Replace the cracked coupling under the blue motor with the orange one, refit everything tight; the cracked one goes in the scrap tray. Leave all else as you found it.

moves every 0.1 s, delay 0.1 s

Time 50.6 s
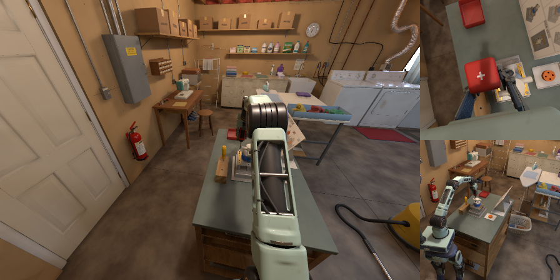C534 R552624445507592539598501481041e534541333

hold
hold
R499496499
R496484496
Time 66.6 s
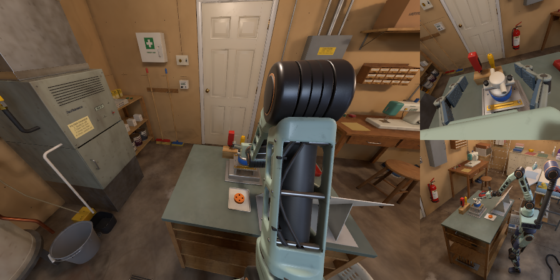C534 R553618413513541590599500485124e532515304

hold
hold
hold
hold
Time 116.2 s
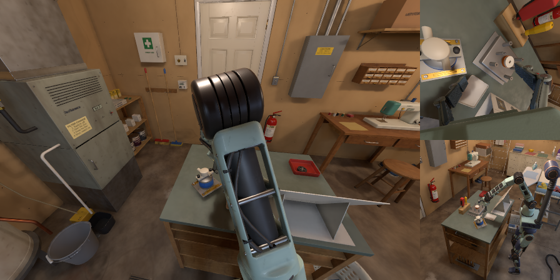C534 R520638396528586543560449562124e505519304

R469504491512497528500
R473506494510497528500
R475507496508496528500e540498511
R476507498507496529500e537505519
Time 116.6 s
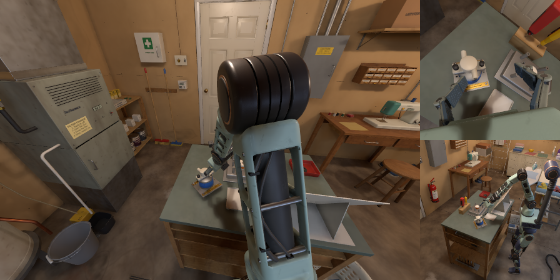C534 R507640392492580559576467556124e514514298

R474509498506496530500e531512528
R478510499505497527500e524516532
R483511499503498523500
R490507500502499514500
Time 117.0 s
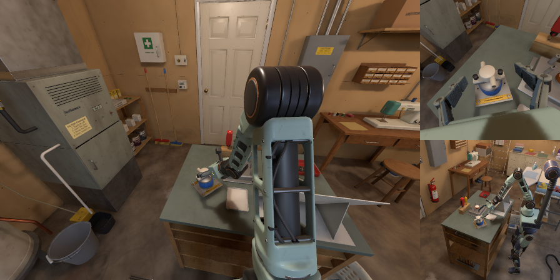C534 R497644391459565564581494558124e526518308

hold
hold
R501501501500500501500
R501501501
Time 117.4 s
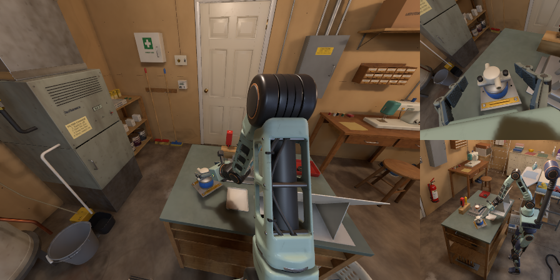C534 R495645391454560565581500558124e529521313

hold
R500500500
R500509501
R499520502
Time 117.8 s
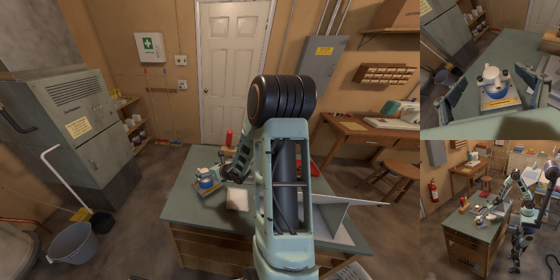C534 R495645391453560565581501558124e529521314

R498529503501500501500
R497533503
R497534503
R497533503
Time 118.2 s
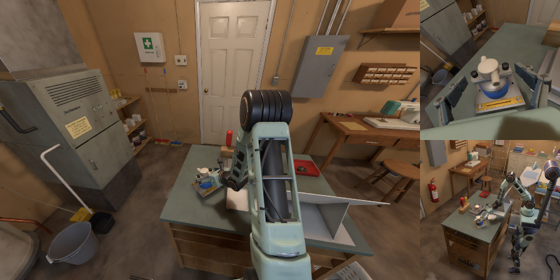C534 R494658392453559565581501558124e528530324

R498530503
R498525503
R499515502
hold
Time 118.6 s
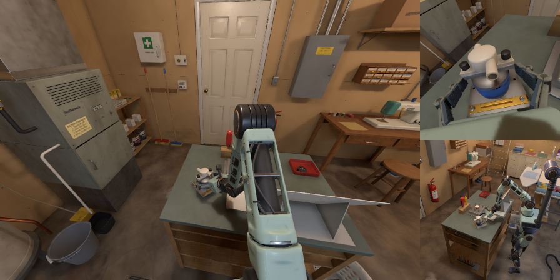C534 R493670394453559565581501558124e527542334

hold
R500500500499501500460
R500500500499501500460
R500500500500500500460
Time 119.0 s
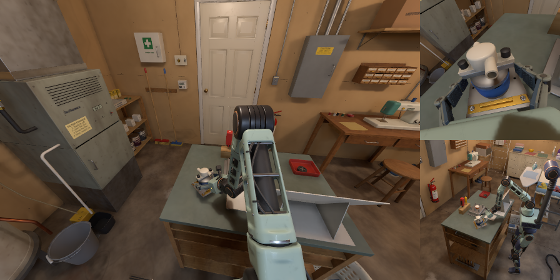C534 R493671394453559565582501558120e527543335

R500500499500500500460
R500500500500500500460
R499500500500500500490
R500499500500500500490
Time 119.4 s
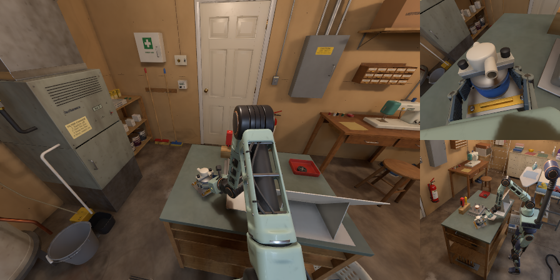C534 R494671394453559565582501557091e526542334

R500496500500500500490
R500492500
R500487500
R499482500
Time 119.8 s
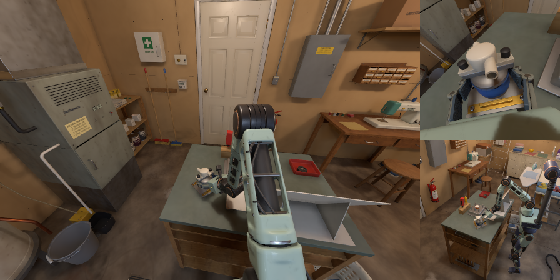C534 R494671393454560565582501557091e527542333

R500476501
R501471498
R502472498
R501478498
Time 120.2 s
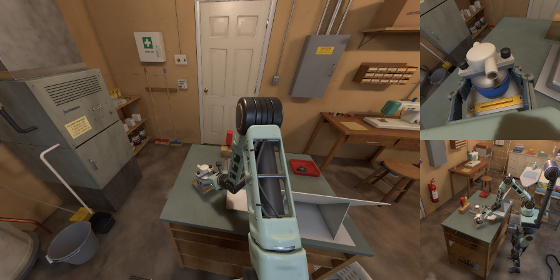C534 R494662393454560565582501557091e527536328

R501488499
R500492499
hold
hold
hold
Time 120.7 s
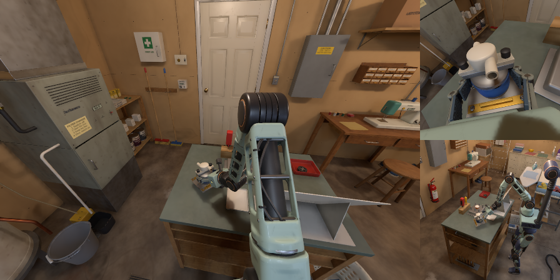C534 R494660393453560565582501557091e528532325

hold
hold
R501493498
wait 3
R507488501502502500500
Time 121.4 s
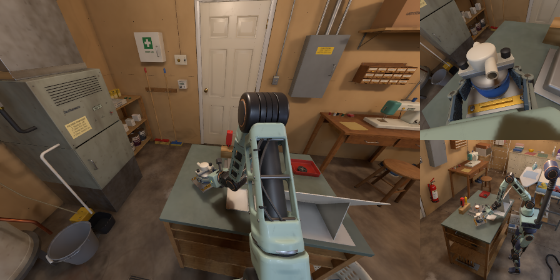C534 R494659393453560565582501557091e528532325

R514480504503506501500
R521472508504509501500
R524470510504510501500
R526469511504512501500
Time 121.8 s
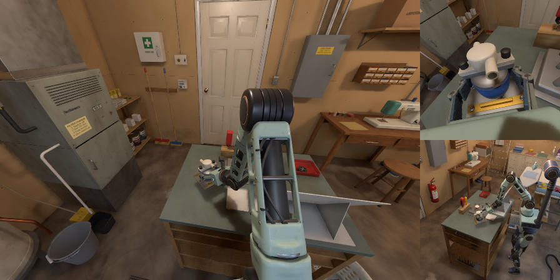C534 R499654396459558570586500550091e528528322

R529470511504513501500
R530471512505513501500
R532474513505513502500
R534479514505512502500
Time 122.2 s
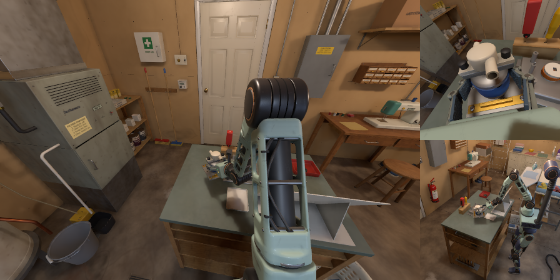C534 R511643401473554580594498533091e528523315

R536484515504511501500
R536490515504510500500
R535494514504510501500
R537497514504511501500e500511512
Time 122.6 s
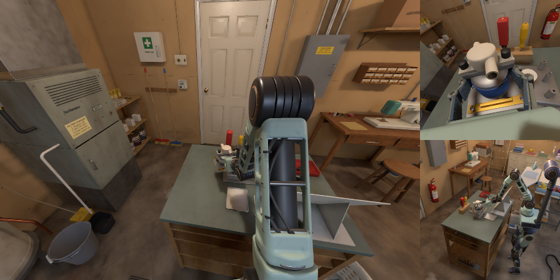C534 R526638408487549586599498516091e530522314

R537498515504512501500e498512513
R535498514504512501500e500513513
R535499513504513500500e501514513
R531500512504512500500
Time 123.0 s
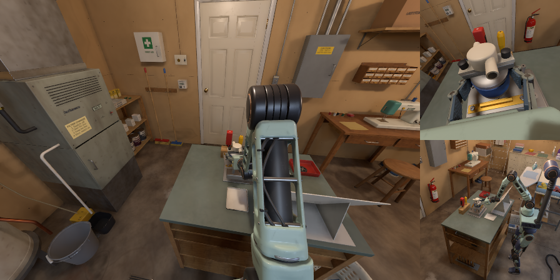C534 R542640415502545589600500498091e530528321

R526501510504509501500
R515504505503505501500
R507506500
R500502498
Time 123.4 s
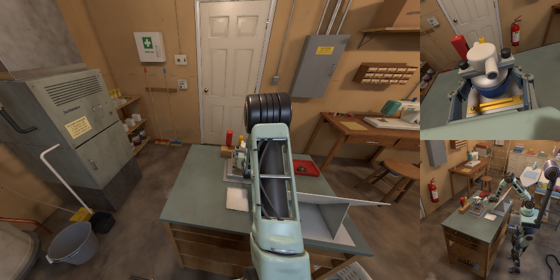C534 R554644420514541590599501484091e531533326

hold
hold
hold
hold
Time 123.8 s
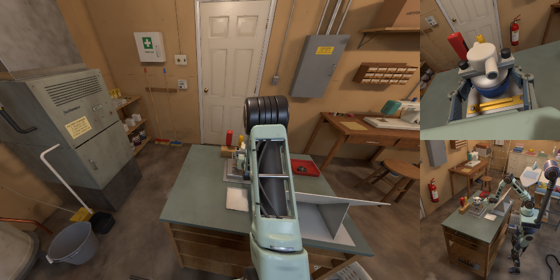C534 R554646421514542590599501484091e531535328

hold
hold
R499493497
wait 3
R501496499501500499500
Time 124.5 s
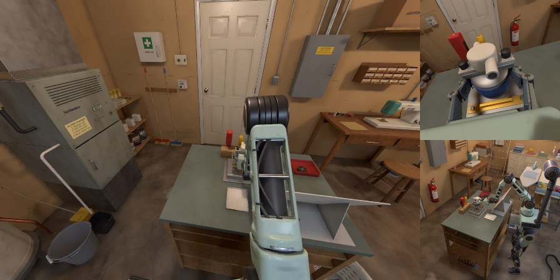C534 R554646420514542590599501484091e531535328

R501497499
R500498498
R500498498
R500500498
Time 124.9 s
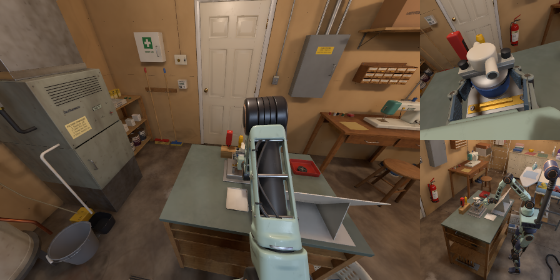C534 R554647421514542590599500484091e531536328

R500501498
R499501498
R499499498
hold
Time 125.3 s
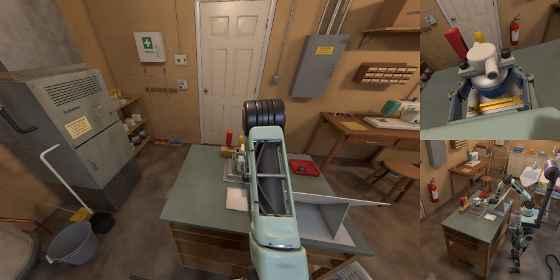C534 R554650421515542590599500484091e531538330

hold
R499501498500500500533
hold
hold
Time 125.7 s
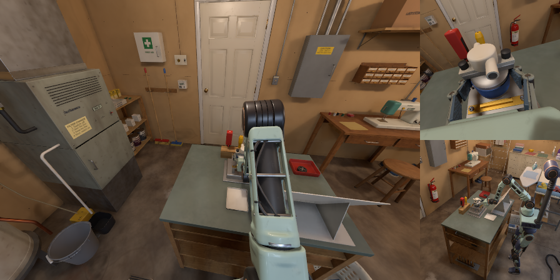C534 R554649422515540590599500484094e531538331

R499503497
hold
hold
R500502499
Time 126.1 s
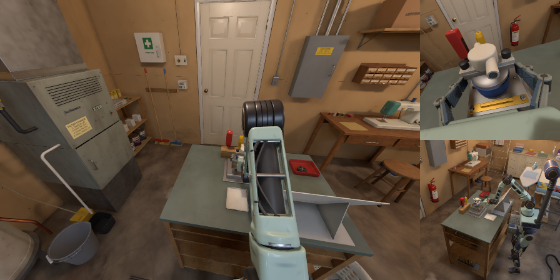C534 R554649421515541590599500484124e531538332

hold
hold
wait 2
R500502500
R500503501
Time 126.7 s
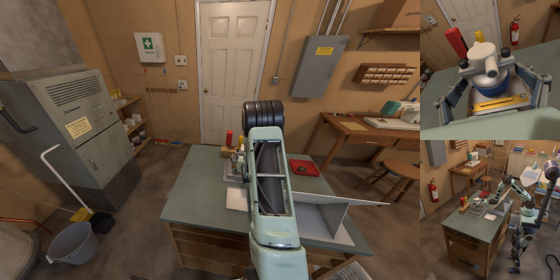C534 R554650421515541590599500484124e531538331

hold
hold
hold
R500485500
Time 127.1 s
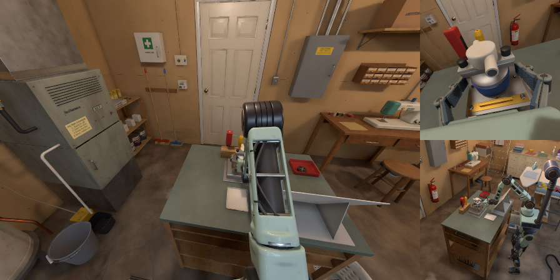C534 R554651421515541590599500484124e531539332

R500469500
R500456499
R499449500499500500460
R494448499494499501460
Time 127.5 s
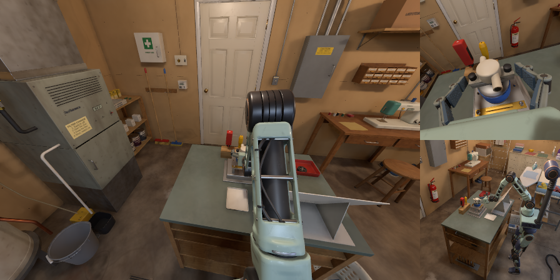C534 R554636421515541590599500484124e531531324

R486454496489498503460
R475467492484498505463
R467484489479498506500
R460494489474498506500
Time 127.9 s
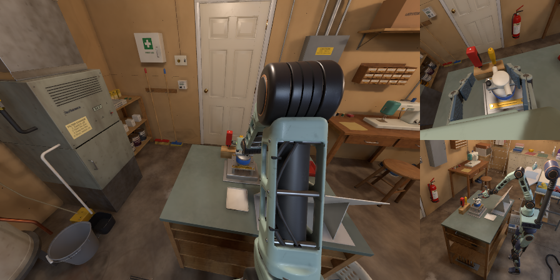C534 R546620419509558581599503486081e529516305

R458499487471499505500
R452501485470501504500
R450502484471502502500
R458503486476503500500
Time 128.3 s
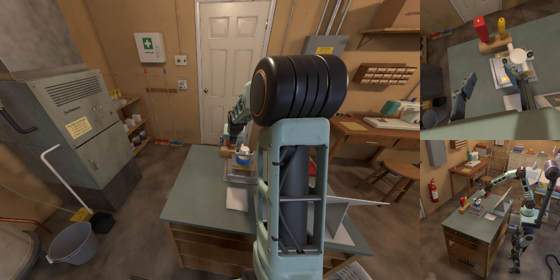C534 R526618413504587550599504485078e526514301

R470502490482503500500
R485502495490501500500
hold
hold
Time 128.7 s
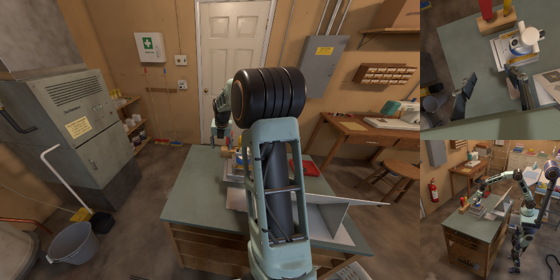C534 R516619409506596529598500481078e520518308

hold
B500501501
B501503502
B502507504
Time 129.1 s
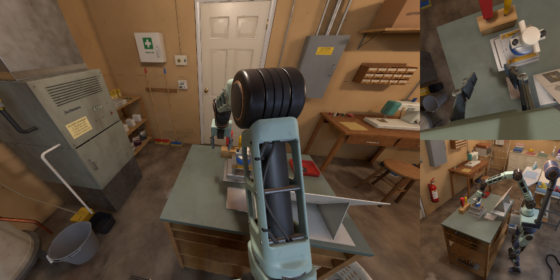C534 R516619409505596529598500481078e520518308

B503510507
B504514509
B505517511
B506520513
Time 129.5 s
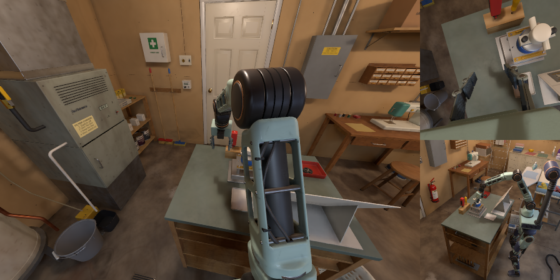C534 R516619409505596529598500481078e521518308

B507523515
B507526517
B508529519
B508531520
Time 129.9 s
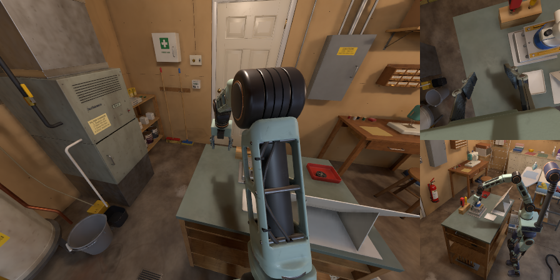C534 R516619409505596529598500481078e522518308

B509533521
B510535522
B510536523
B510537525
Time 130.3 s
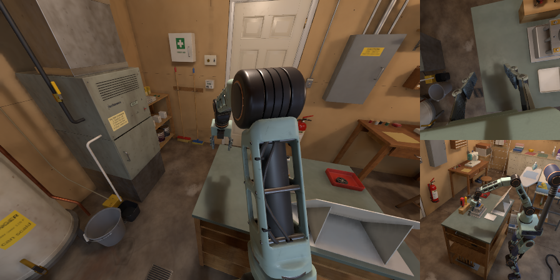C534 R516619409505596529598500481078e523518308

B510537525
B510538525
B510538524
B511539525
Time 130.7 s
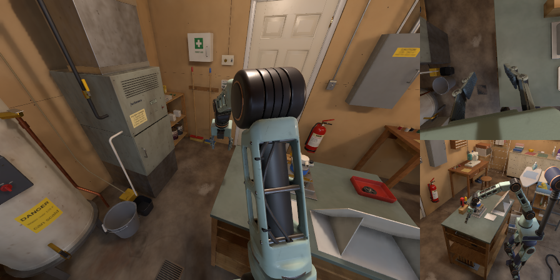C534 R516619409505596529598500481078e523518308

B511538525
B510537524
B509536523
B509534522
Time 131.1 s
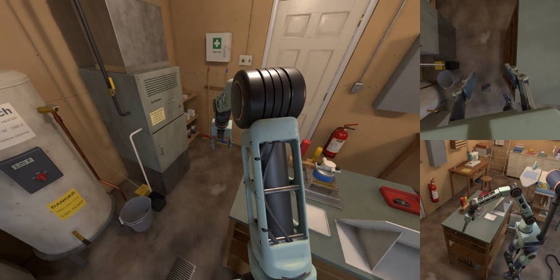C534 R516619409505596529598500481078e523518308

B509532521
B509531520
B508528518
B507525517
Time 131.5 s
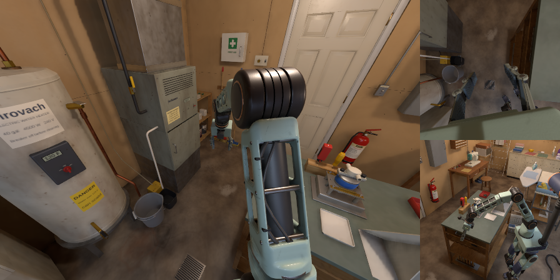C534 R516619409506596529598500481078e522518308

B506522515
B506520513
B505517511
B504513509
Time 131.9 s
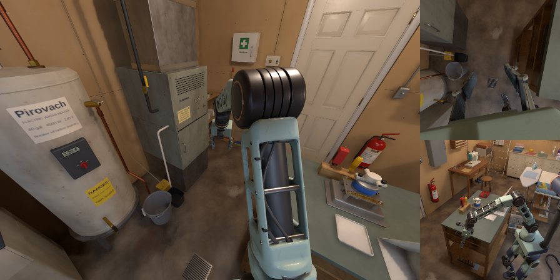C534 R516619409505595529598500481078e522518308

B503509506
B502506504
hold
hold
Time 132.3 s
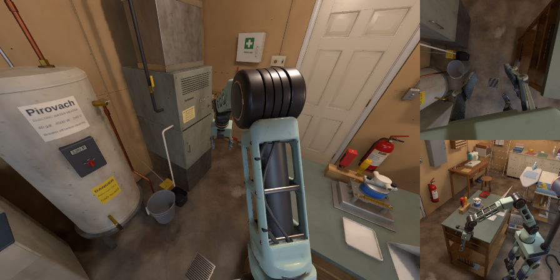C534 R516619409505596529598500481078e521518308

hold
hold
B502502498
B504504494
